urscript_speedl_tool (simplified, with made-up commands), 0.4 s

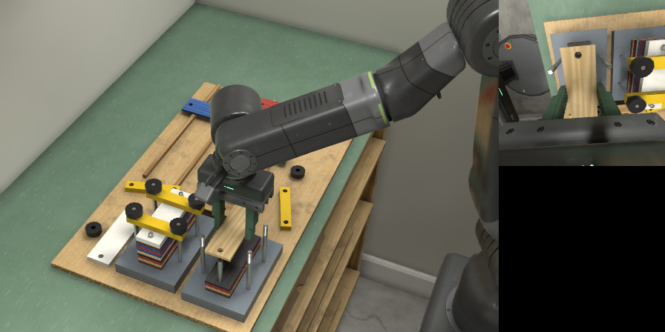R 0 872 832, 0 100 0, -91 0 40, 44. Base. Camera 1008, 2 66 75, 100 -3 0

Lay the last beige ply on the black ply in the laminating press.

speedl(in_tool([-0.001, 0.000, 0.043, 0.00, 0.00, 0.00]), a=5)
rq_move(179)
set_base([0.000, 0.000, 0.000])
